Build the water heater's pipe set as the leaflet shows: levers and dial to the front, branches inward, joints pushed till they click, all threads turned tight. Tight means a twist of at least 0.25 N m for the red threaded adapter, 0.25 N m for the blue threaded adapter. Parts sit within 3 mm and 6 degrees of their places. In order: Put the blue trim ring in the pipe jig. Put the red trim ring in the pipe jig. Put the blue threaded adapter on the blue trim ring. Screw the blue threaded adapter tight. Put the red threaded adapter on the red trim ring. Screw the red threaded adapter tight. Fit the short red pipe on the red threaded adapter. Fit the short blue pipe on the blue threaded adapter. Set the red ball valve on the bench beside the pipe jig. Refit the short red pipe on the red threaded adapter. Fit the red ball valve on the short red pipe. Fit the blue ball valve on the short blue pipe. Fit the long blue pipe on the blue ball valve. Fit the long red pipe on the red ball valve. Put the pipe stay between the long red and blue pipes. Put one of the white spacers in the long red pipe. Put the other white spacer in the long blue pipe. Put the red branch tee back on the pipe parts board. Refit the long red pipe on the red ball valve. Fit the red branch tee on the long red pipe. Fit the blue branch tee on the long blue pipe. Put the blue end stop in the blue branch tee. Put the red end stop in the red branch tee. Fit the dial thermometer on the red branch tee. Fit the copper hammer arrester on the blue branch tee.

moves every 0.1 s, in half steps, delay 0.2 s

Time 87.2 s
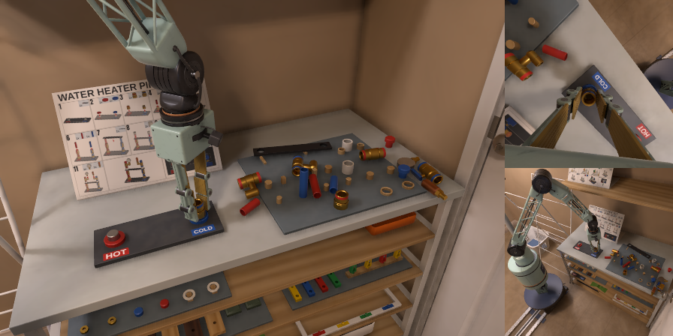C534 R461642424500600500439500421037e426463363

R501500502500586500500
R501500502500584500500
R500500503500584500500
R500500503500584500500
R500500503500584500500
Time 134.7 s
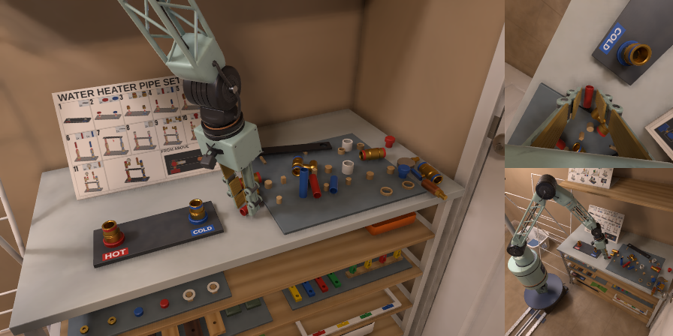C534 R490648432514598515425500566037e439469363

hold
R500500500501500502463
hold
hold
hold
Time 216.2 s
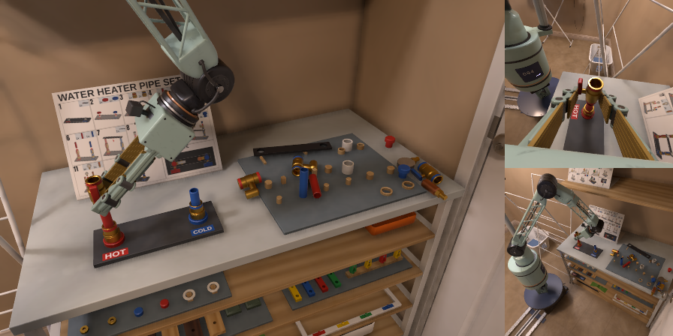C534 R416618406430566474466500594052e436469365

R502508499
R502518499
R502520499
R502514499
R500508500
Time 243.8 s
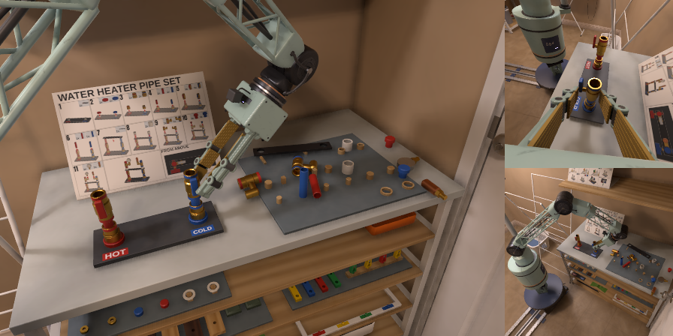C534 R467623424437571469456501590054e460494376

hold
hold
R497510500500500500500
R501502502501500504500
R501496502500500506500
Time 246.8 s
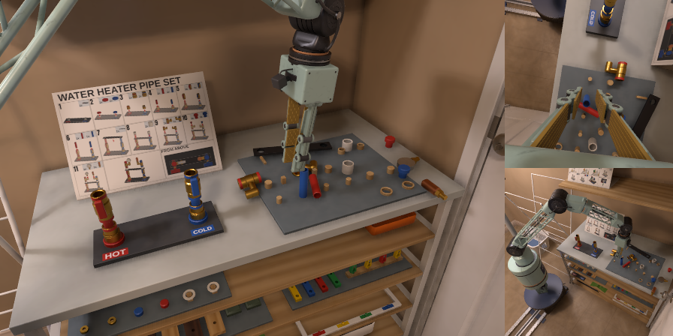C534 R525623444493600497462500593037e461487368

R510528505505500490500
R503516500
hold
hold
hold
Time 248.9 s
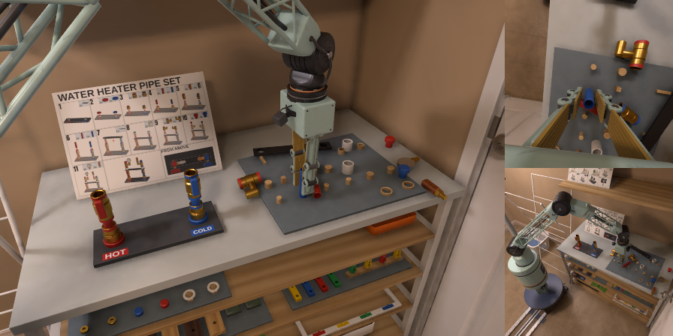C534 R528641445500600500463501593022e463492371

hold
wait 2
R500492500
R500482500
R500476500
R500476500
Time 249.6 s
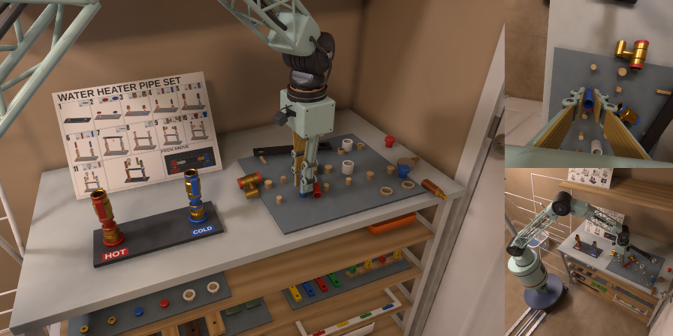C534 R528640445500600500463501593021e462491371

R499474498
R493466498
R476452494500498500500
R457440487500496500500
R435432480498494501500
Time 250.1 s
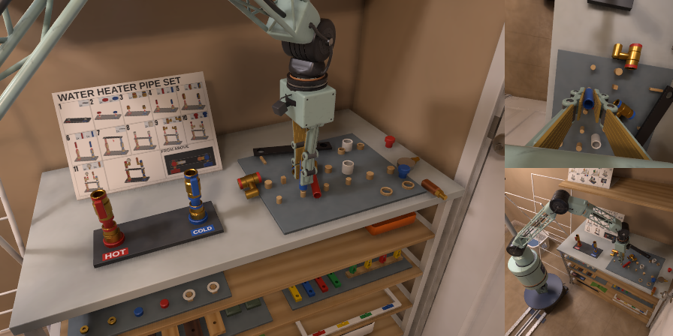C534 R527632445501600500463500593021e459486368

R422432474498492501500
R416436473497490503500
R413438472497490503500
R410444472497490505500
R407446469497490505500
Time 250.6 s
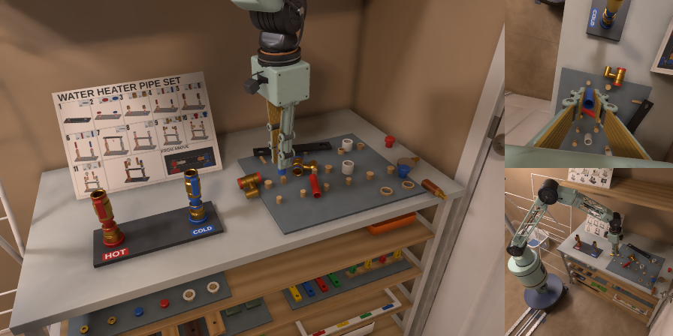C534 R509615439502600501456500590021e443468358

R406450470497490505500
R403452470495490504500
R403456470495490504500
R403462470497490505500
R409470471498492504500
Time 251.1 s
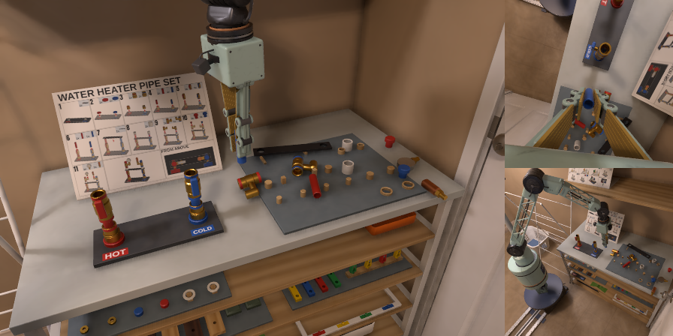C534 R484602431502600501448500586021e425453347

R416480473498492504500
R431496478
R452510484497496505500
R474520491
R489522496
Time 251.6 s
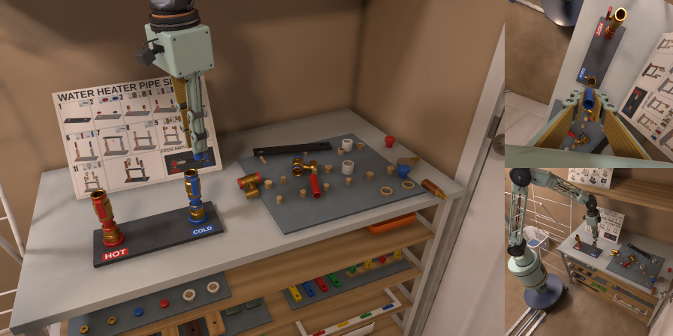C534 R463597425502600501443500582021e413446339

hold
hold
hold
hold
R500512500502500499500
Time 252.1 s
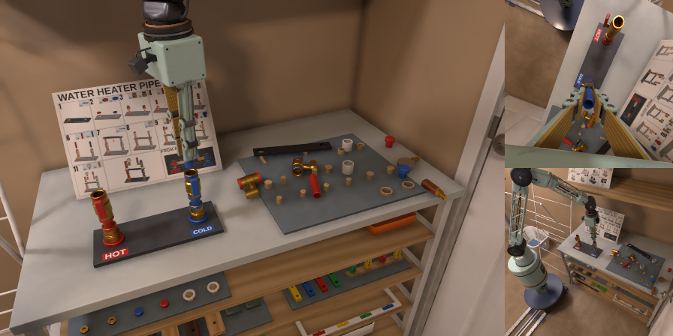C534 R460600424500600500442500582021e414447341

R502520499
R500522500502500499500
R499514498
R500510500
R500508500
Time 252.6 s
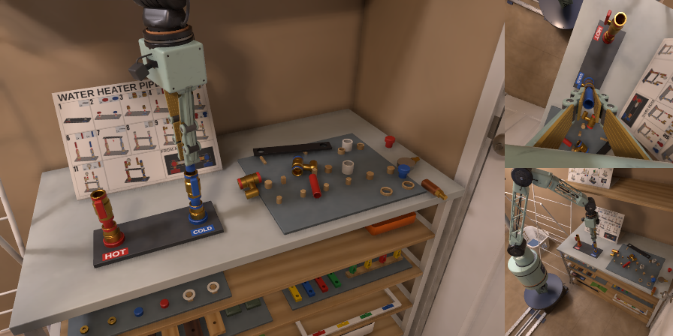C534 R460603424500600500442500582021e415447342

R500508500
R500508500
R500508500
hold
hold
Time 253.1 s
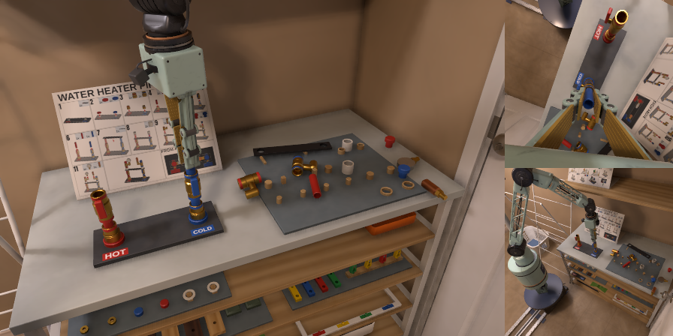C534 R460605424500600501442500582021e415448342

hold
hold
R500506500
R500512500
R501516502
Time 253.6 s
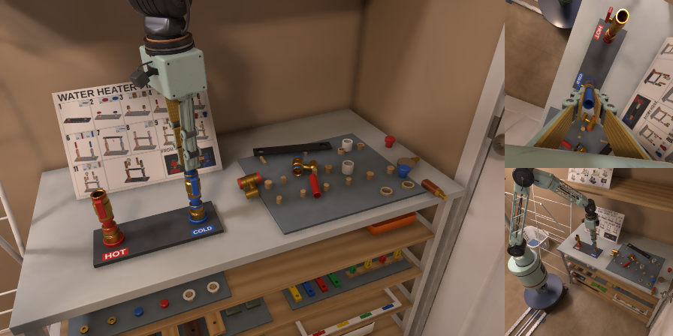C534 R460607424500600500442500582021e415448343

R500514500
R500516500
R500520500
R500524500
R501530502
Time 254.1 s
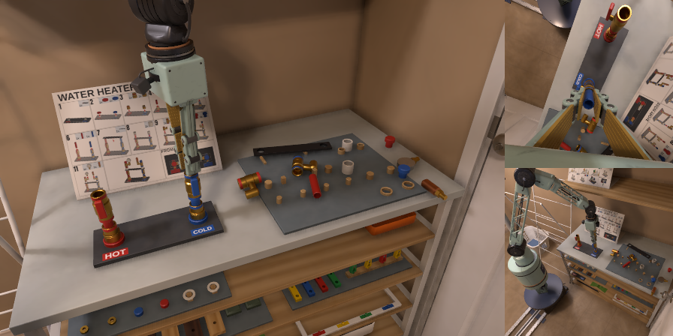C534 R460609424500600500442500582021e416449345

hold
hold
R500526500
hold
R500524500
R500514500
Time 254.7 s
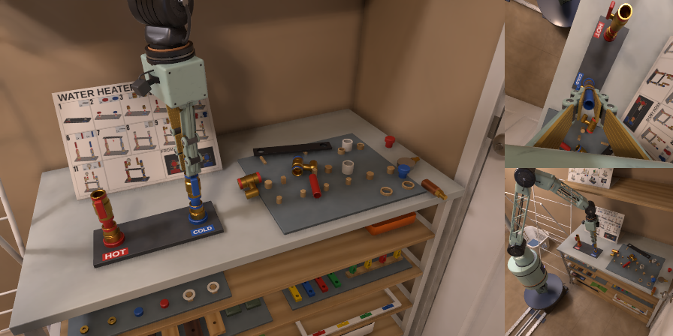C534 R460610424501600501442500582021e416449345

R500506500
R500500500
R500496500
R500494500
hold
hold
R500494500500502500512
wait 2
R500496500
hold
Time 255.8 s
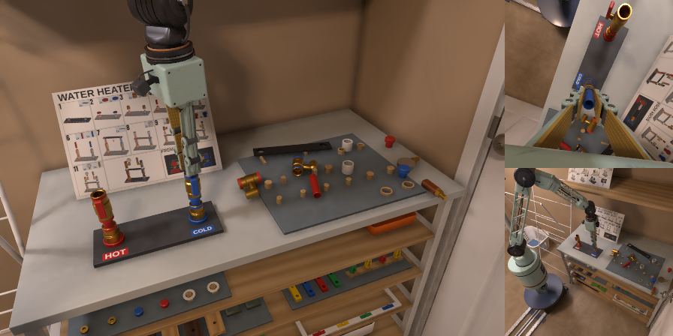C534 R460609424501600501443500582033e416449344

hold
R500490500
R500474500
R499450498
R499432498
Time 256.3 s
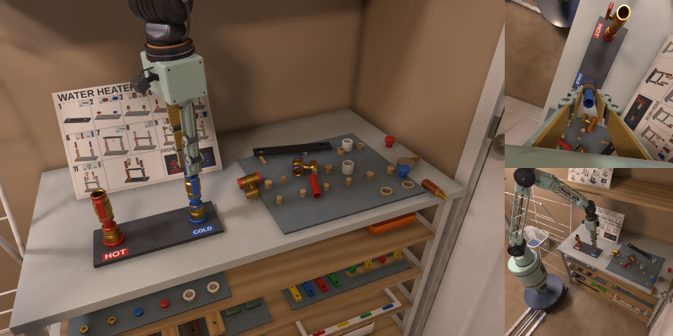C534 R460607424501600501443500582033e415448343

R507426496499498498504
R521430490497494500500
R542440482497490503500
R568448475495482504500
R591462477493476504500
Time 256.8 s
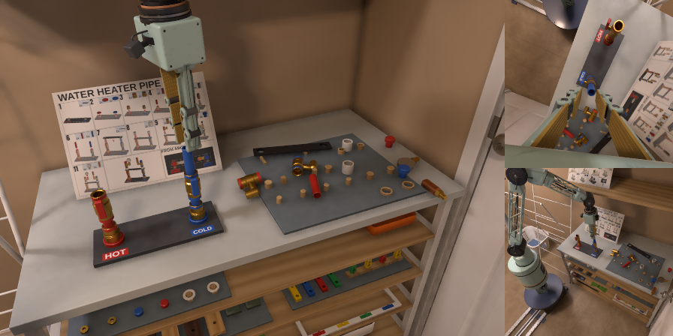C534 R464589422501600500440500580037e412444334

R606480482493474504500
R613498493491472502500
R613514503493472501500
R609528519493472501500
R604540529492470499500
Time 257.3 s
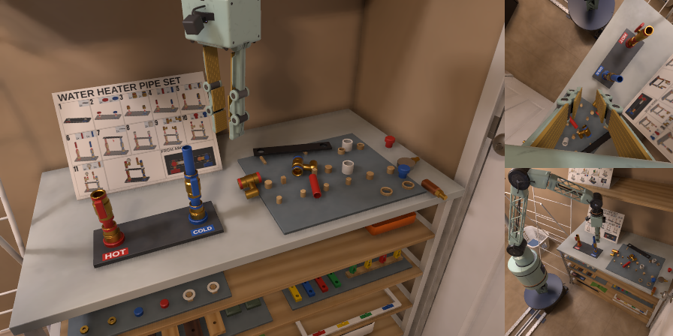C534 R490584418497600496423501563037e427450338

R598550540493470498500
R589558548493472498500
R581562554494472500500
R575568562494470500500
R569572565496470498500
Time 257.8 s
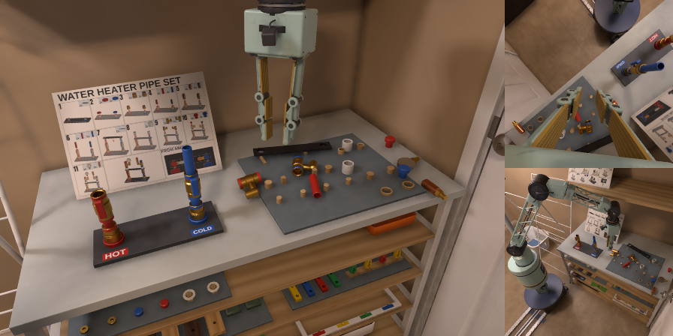C534 R516597430496599487408501539037e447468356

R560574570496472498500
R554576572496472498500
R548578574496470498500
R543582574497470500500
R537582574499472498500
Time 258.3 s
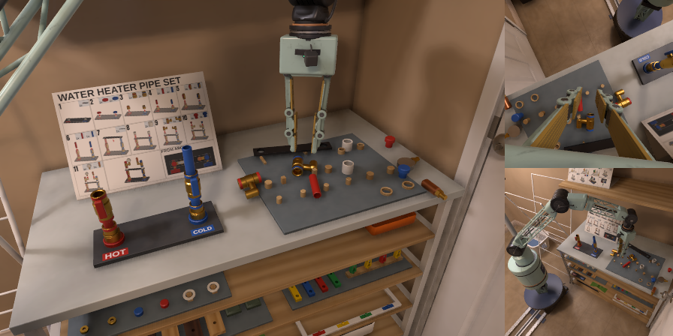C534 R530613447497598481401500516037e461495376

R531580566499478498500
R522570553500486497500
R514558535502492496500
R506544516
R502528506
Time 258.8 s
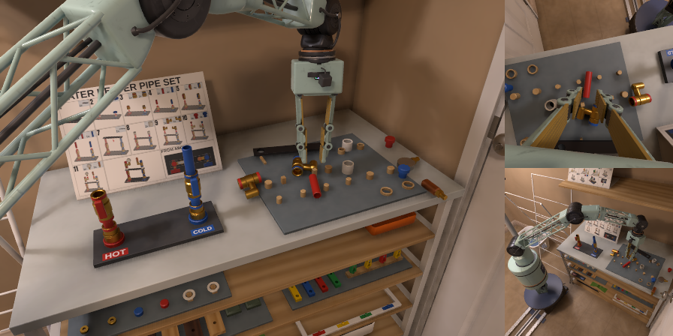C534 R537631462499598478400499500037e467520390

hold
hold
hold
hold
R500514497
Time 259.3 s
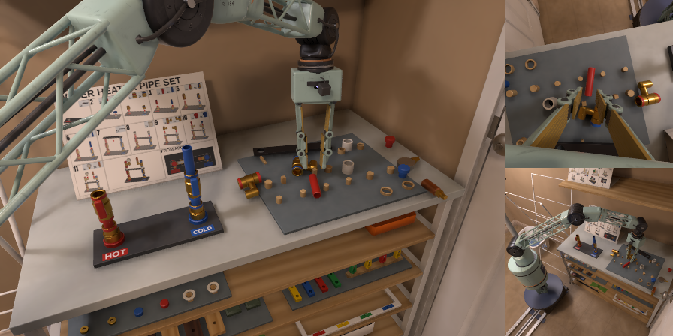C534 R537635462500598479400500499037e467520390

R500526494
R502536493
R501536492501500502500
R500532494
R500524494
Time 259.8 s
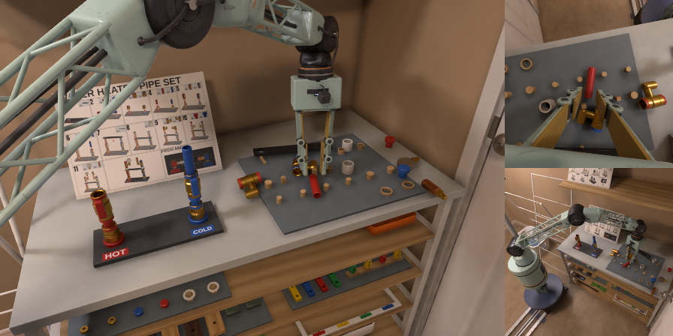C534 R537641461500598479400500499037e468521390

R499518496500500500500
R500514497
hold
hold
R499498498500500500463
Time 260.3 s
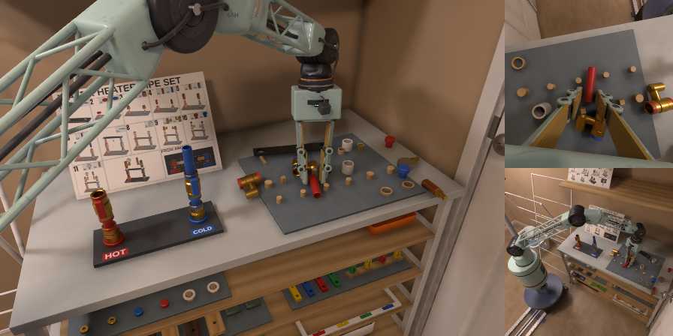C534 R537646460500598479400500499037e469523391

hold
R500500500
hold
hold
hold
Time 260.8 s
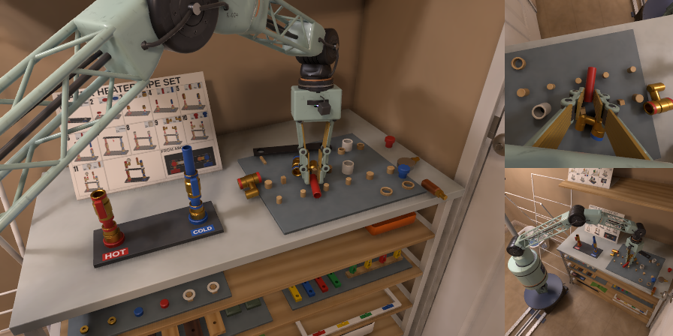C534 R537646460500598479400500499021e469522390

hold
hold
R500486500
R499472496
R490460482501498502500
R481458466504496505500
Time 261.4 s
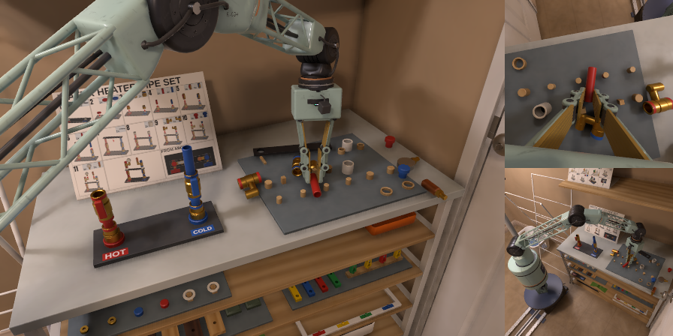C534 R537643460500598479400500499021e468521390

R468454448511492509500
R458450436516486515500
R449450428524482522500
R440450425526478527500
R435450424529476530500
